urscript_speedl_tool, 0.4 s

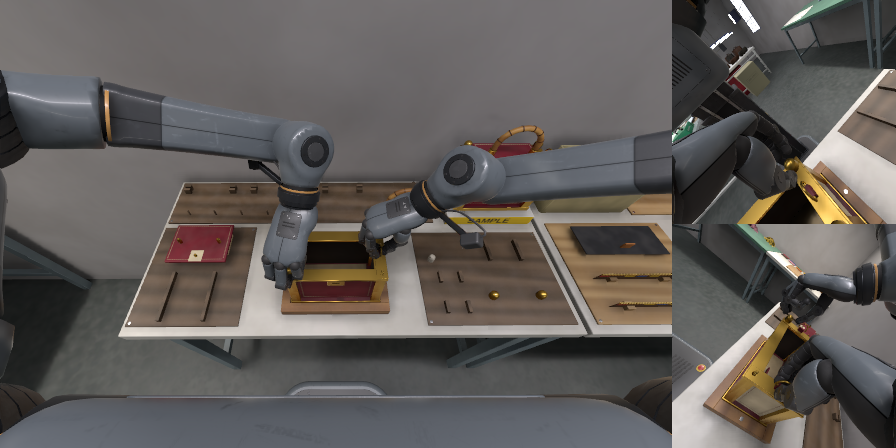R 88 479 272, -1 100 0, -100 -1 0, 0, tips 16 38 123, 24 55 125, 6 53 124, -14 42 57. L -90 463 229, 0 100 1, 25 -1 97, 23, tips 16 -27 123, 25 -67 124, 6 -67 124, -13 -41 66. Base. Head 0 55. Camera 1405, 0 82 57, 100 0 0

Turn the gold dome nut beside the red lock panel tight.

speedl(in_tool([0.000, 0.000, 0.000, 0.00, 0.00, 0.00]), a=5) # right
rq_move(254) # right
set_thumb([0.000, 0.000, 0.000]) # right
set_index([0.000, 0.000, 0.000]) # right
set_middle([0.000, 0.000, 0.000]) # right
set_ring([0.000, 0.000, 0.000]) # right
speedl(in_tool([0.003, -0.003, 0.004, 0.00, 0.03, -2.07]), a=5) # left
rq_move(192) # left
set_thumb([0.000, 0.000, 0.000]) # left
set_index([0.000, 0.000, 0.000]) # left
set_middle([0.000, 0.000, 0.000]) # left
set_ring([0.000, 0.000, 0.000]) # left
set_base([0.000, 0.000, 0.000])
set_head([0.00, 0.00])
